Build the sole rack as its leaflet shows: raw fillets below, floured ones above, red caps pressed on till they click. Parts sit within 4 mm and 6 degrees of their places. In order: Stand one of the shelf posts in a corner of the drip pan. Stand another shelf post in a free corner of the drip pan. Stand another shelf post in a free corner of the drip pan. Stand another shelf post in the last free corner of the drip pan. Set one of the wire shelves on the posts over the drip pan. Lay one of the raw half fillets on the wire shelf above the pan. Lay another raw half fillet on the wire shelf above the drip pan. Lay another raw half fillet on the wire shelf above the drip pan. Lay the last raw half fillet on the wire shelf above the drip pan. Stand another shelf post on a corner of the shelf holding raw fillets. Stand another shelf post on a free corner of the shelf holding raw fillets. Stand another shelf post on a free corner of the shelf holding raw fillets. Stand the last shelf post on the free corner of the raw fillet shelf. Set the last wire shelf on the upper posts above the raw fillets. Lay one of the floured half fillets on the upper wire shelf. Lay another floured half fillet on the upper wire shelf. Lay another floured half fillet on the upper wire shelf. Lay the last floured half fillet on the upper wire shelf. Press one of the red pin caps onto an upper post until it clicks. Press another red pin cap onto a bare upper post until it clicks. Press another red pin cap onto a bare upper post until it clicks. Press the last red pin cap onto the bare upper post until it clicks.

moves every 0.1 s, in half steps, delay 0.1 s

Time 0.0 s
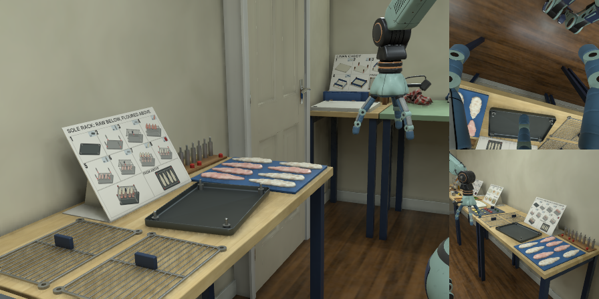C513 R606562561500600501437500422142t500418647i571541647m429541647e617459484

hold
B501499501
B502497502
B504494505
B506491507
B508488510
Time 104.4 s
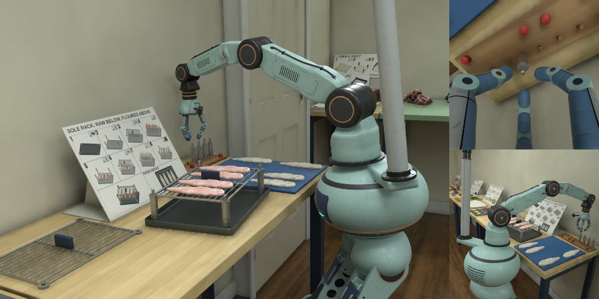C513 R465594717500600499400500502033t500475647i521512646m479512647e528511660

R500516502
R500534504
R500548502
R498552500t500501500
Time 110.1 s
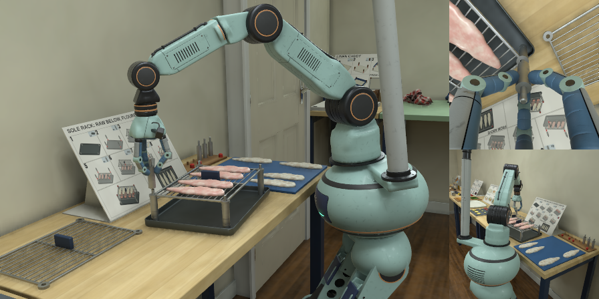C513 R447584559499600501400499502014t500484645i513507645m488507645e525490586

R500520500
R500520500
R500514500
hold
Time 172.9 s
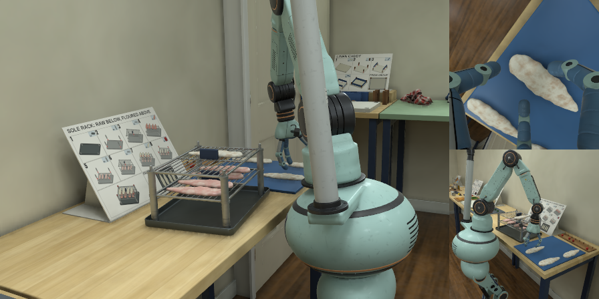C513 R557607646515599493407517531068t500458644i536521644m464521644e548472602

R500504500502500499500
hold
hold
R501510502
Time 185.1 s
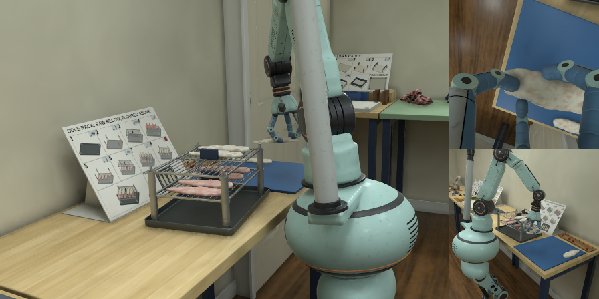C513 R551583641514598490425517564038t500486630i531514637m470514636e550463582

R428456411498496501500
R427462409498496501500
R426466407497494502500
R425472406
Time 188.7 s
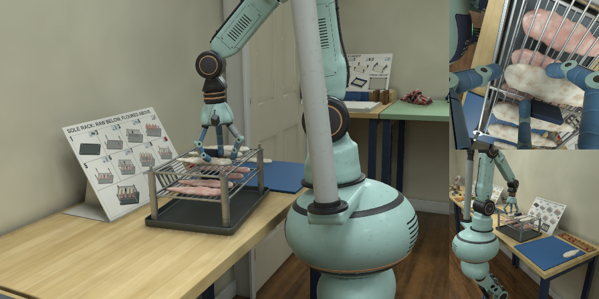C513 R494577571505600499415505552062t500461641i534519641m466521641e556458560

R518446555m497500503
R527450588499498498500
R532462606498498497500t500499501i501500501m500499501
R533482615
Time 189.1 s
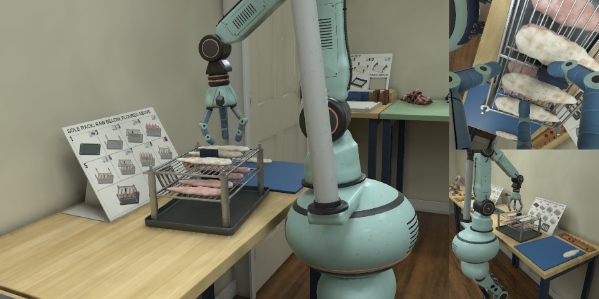C513 R498566584506600497414506551068t500458644i536521644m463521644e563457557

R533506615501498497500
R535522616499498496500
R536532618499498496500
R535536616502498496500
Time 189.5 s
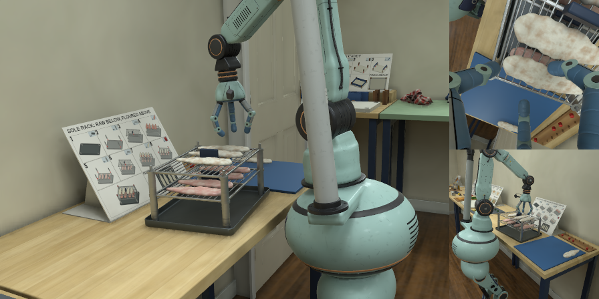C513 R506568610508600495414509549068t500458644i537521644m464521644e555458559

R533540615502498496500
R535542614501498497500
R535546614501496497500
R534546612
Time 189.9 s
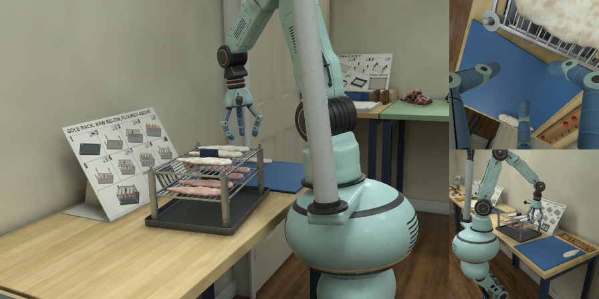C513 R513577634510599494413511548068t500458644i537521644m464521644e544462575

R533548615502498496500
R534548612502498496500
R534552612501498497500
R534552612501498497500
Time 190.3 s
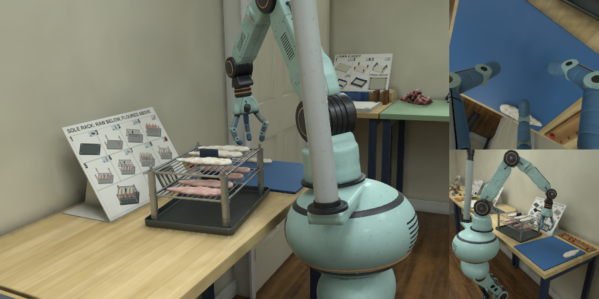C513 R521587659512599494412513546068t500458644i537521644m464521644e539470594

R534552612501498497500
R533552610501498497500
R533554610501498497500
R532552609501498497500
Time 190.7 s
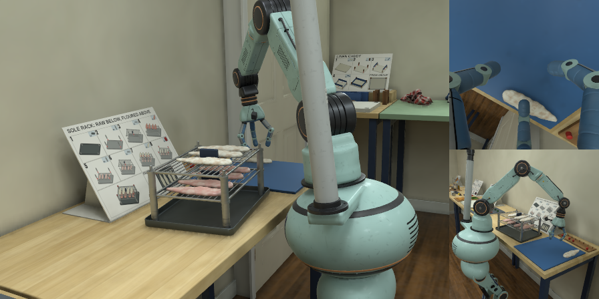C513 R528598683514599492412516545068t500458644i537521644m464521644e538484615

R531552607501498497500
R527546590502498499500
R519534562502498499500
R511518534
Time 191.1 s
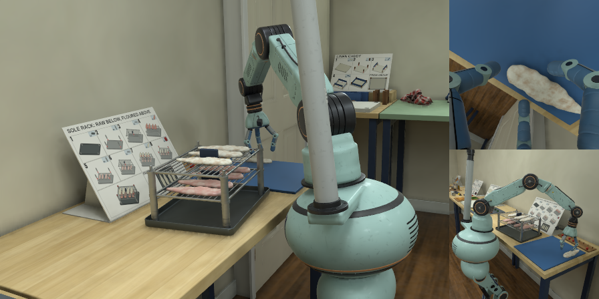C513 R534607703515598491412517543068t500458644i537521644m464521644e540503631

R503510515
hold
hold
R500500500
R502506499
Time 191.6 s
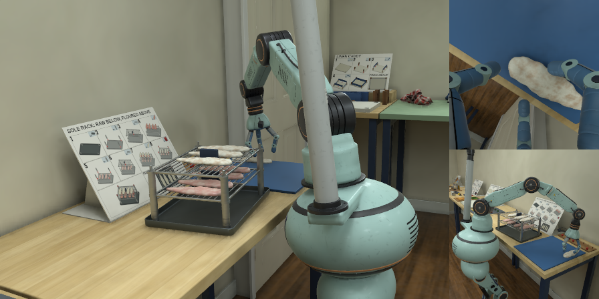C513 R535609706516598492411517543068t500458644i537521644m464521644e541508634

R504514499
R504524499
R503534501
R500532500
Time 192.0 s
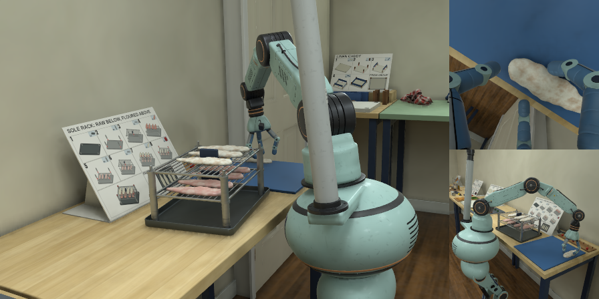C513 R536612706516598492411517543068t500458644i537521644m464521644e541509635

R498526501
R500516500t500507495i489494488m510494488
R502512499t500512490m510494489
Rt500512489i490495490m510495490
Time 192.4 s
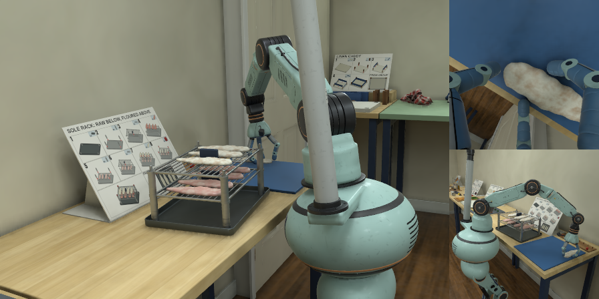C513 R536617706515599492411517543063t500459643i535519642m466519642e540512636

R500504500t500508493i501502502m499502502
R500504500i501503504
R500504500
R502506499t500502500
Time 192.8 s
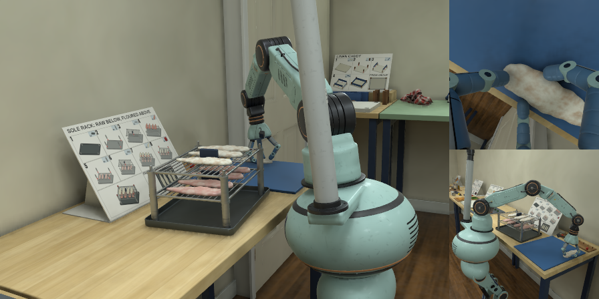C513 R536619706516598492411517543050t500472633i531517637m469517637e540512637

R502510499t500503501i500501500m500501500
Rt500495503i496499499m504499499
Rt500496502i494498498m506498498
hold
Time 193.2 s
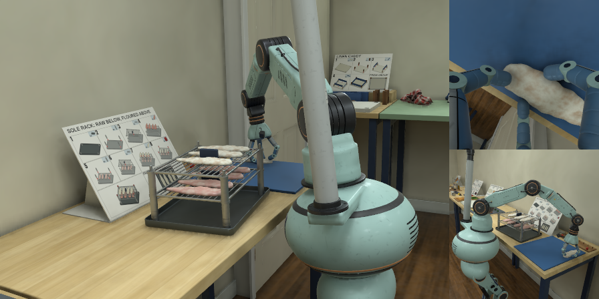C513 R536619706515599493411517543049t500474633i531517637m469517637e541512637

hold
hold
R502488499
R501466494
R495432474i494498499m506498499
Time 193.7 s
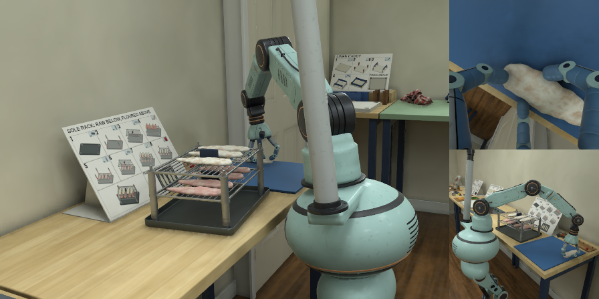C513 R536618706516598492411517543050t500470635i531516637m469516637e541512636

R486412447500498500500t500501499i493498498m507498498
R480414420t500502499i492497498m508497498
R475424401i491497497
R474434392497498499500m508497497
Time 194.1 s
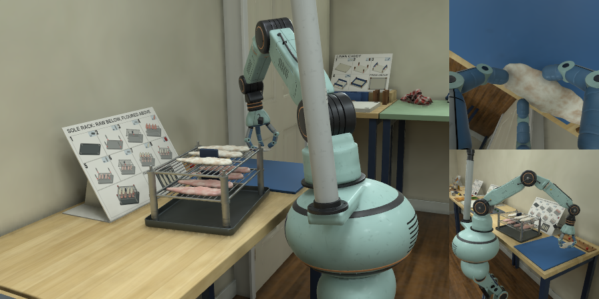C513 R534602696516599493411517542049t500471634i531516637m470515637e540495626

R472440386497498499500
R473446384
R470450380497498499500
R472454382
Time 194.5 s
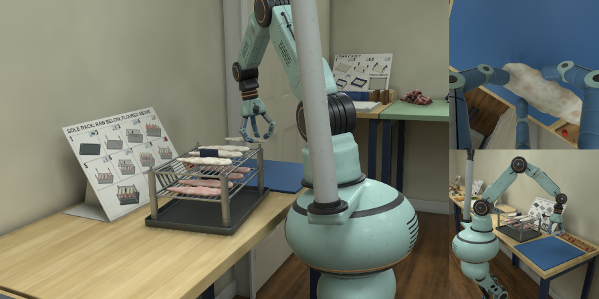C513 R528589672516599493411517541048t500472634i530515637m470514637e539477606

R472456382498498501500
R470458380498498501500
R469460379497498499500
R468464380
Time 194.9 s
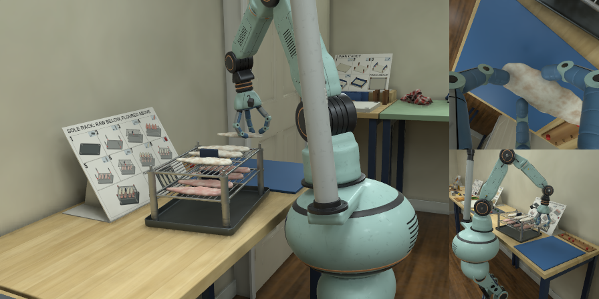C513 R521579646516599494410517540047t500472634i530515637m470514637e541465585

R467468378497498499500
R465470379
R462474379497498502500
R459480378497498502500
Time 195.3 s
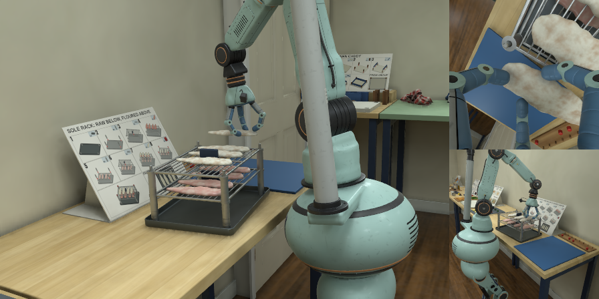C513 R514572620517598494409518538047t500472634i530515637m470514637e548459567

R459484381
R456488380497498499500
R454494381
R449502380497498502500
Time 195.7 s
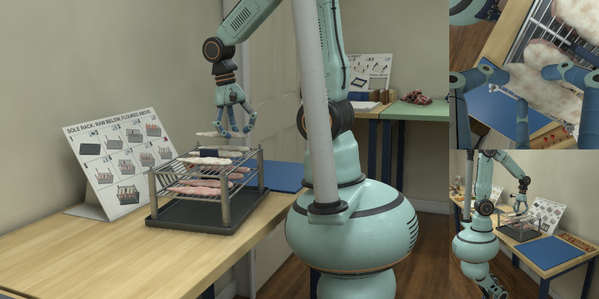C513 R505568594517598495409517537047t500472634i530515637m470514637e557458558

R447508381497498502500
R446516387
R446520397496498501500
R456520419
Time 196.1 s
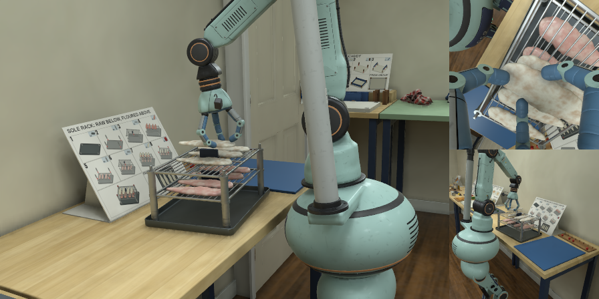C513 R494570568517598495408517536047t500472634i530515637m470514637e555458560

R471516450
R485508474
R494502492498500501500
hold
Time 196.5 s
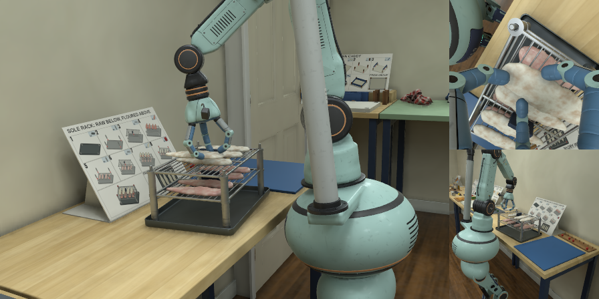C513 R488573556517598494408518535047t500472634i530515637m470514637e548459560

hold
R499518498
R499536498498498501500
R497540499
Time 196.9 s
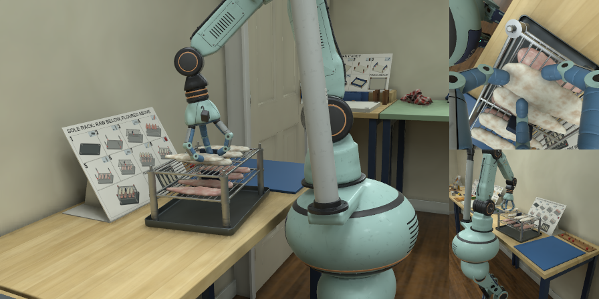C513 R488576555517598494408518534047t500472634i530515637m470514637e547459560

R497532499t500501499i492498497
R499516498t500498502i494499499m506500499
Rt500494505i500502502m501503502
R501496497t500490507i503504503m497505504
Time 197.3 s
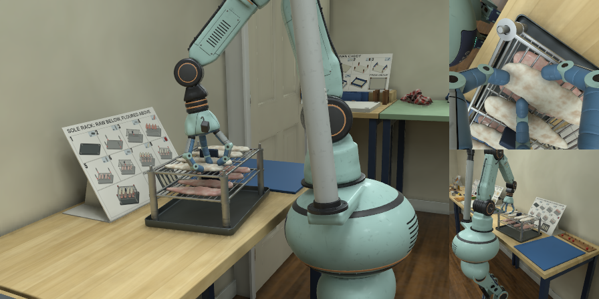C513 R487581555517598493408518534048t500471634i530515638m470514637e542460561

R499490498i504505503m496505504
R499486498m496504503
R500484500502500499500t500498501m498502501
hold
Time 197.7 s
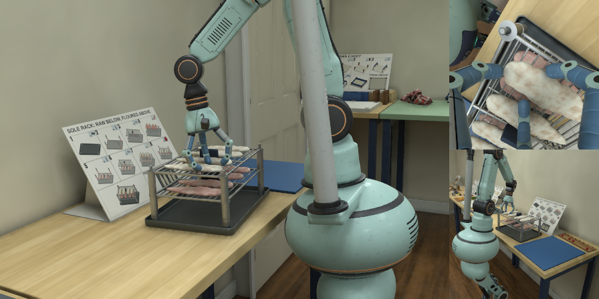C513 R487579555516598493407517534061t500462641i534520641m466520641e543460560

Rt500500499
Rt500500499
Rt500499500
R502496499499500503500t500499501
